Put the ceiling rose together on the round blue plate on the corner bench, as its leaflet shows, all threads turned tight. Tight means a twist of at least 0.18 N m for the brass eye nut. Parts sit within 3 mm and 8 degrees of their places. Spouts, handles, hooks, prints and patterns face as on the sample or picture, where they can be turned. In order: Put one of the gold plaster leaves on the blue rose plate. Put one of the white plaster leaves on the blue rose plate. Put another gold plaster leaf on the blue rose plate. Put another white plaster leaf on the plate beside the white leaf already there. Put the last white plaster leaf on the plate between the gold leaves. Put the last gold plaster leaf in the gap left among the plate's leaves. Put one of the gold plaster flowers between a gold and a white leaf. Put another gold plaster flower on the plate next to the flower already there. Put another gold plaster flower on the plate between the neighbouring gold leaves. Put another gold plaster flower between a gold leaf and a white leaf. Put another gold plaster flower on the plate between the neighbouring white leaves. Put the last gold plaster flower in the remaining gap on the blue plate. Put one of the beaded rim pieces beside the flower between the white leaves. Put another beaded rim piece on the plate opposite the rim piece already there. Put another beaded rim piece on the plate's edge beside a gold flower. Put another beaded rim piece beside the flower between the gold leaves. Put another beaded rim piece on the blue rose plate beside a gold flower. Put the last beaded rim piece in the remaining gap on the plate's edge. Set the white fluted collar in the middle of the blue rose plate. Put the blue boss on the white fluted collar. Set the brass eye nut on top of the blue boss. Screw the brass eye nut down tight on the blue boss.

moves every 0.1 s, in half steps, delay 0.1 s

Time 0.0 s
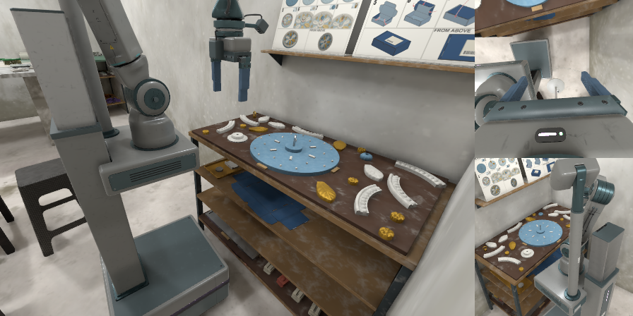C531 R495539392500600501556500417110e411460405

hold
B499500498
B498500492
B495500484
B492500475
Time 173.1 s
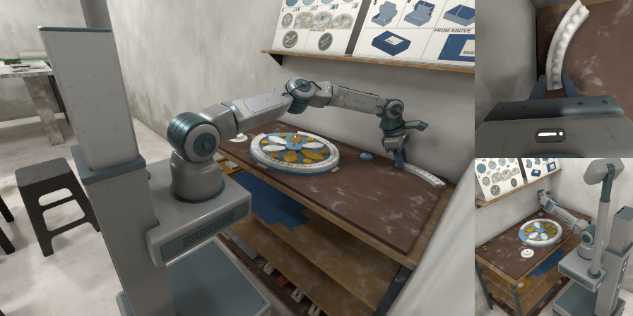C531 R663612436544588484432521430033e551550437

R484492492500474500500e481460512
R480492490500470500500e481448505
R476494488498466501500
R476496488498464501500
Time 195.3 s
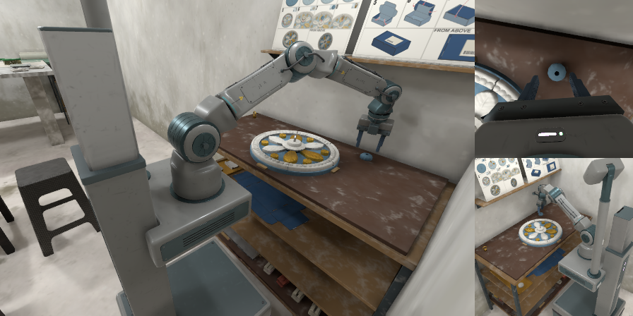C531 R635603452509598515583501444062e544524431

hold
hold
hold
hold
R500504500
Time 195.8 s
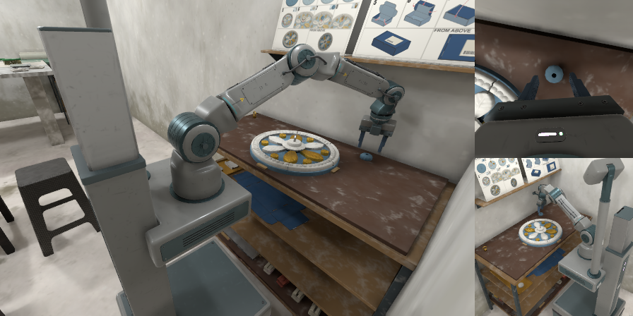C531 R636603452509598516583501444062e546525430

R501512502
R500522500
R500530500
R500534500
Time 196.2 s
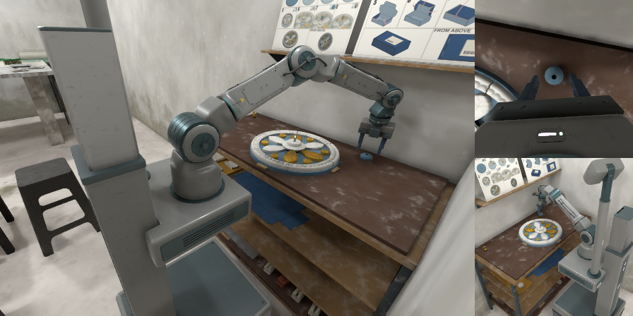C531 R636607452509598516583501444062e547526430

R500534500499500498500e501514512
R500524500e498510511
R498514501
hold
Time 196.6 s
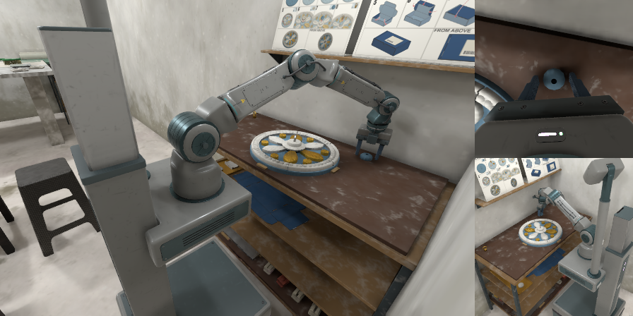C531 R636613452510598515583500444062e547529432

R500502500
R500500500500500500477
hold
hold
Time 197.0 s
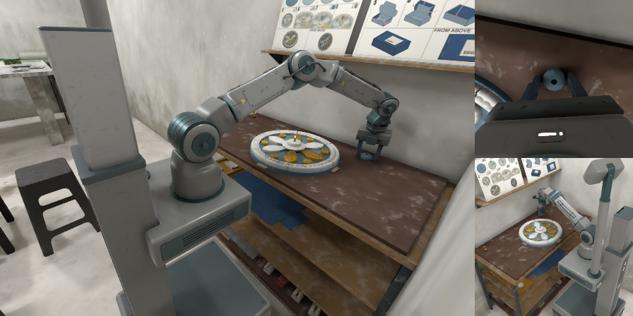C531 R636613452510598515583500444045e547530432

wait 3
R500496500500500500490
R498492501
R491484502
R480476503
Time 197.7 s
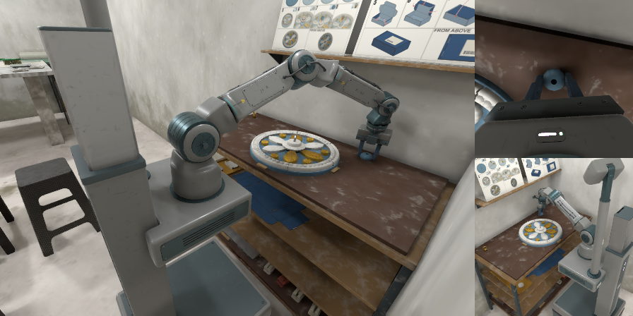C531 R636612452510598515583500444045e547529432

R461468505
R443462508
R423460511
R407460513
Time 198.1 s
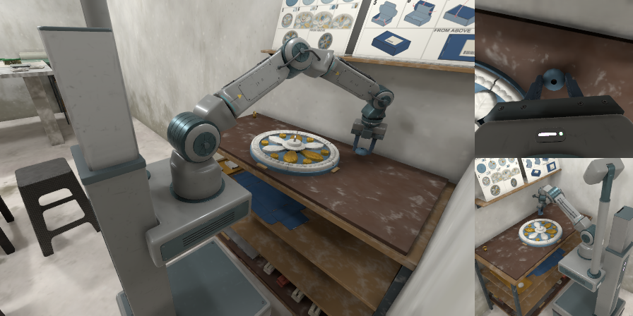C531 R628606454510598516583500444045e540519434

R400458514
R400458514e416430506
R400460514
R399460516
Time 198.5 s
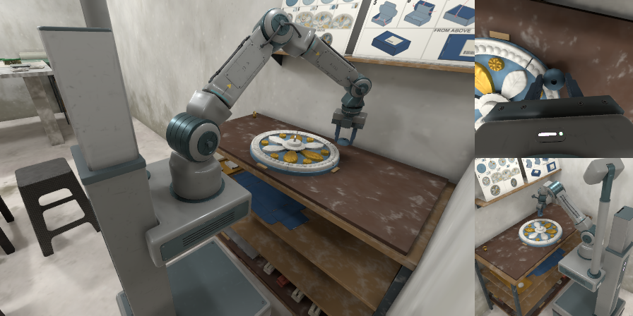C531 R607597456511598516583500444045e523502435

R400462514
R398468515
R398480515
R401494515
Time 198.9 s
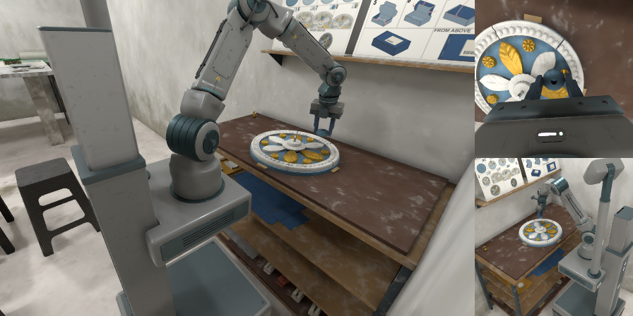C531 R585590460510598516583500444045e505489432

R414506513
R430512510
R450512508
R468508504
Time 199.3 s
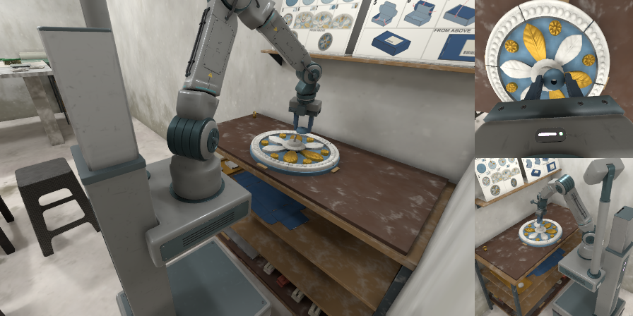C531 R566590462510598515583500444045e493483427

R487504502500500500500
R497502500
hold
hold
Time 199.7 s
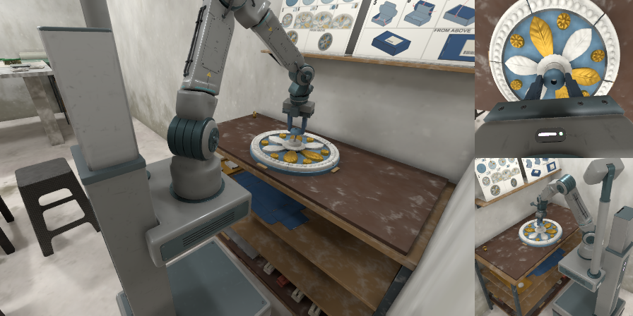C531 R562592463510598515583500444045e491482426

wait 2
R500504500
R500508500e497506510
R500510500e498506511
R500510500
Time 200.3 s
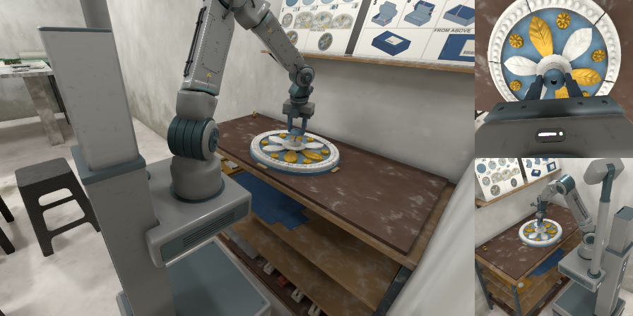C531 R562593463510598515583500444045e491483427

R502510499
R500508500
hold
R500502500
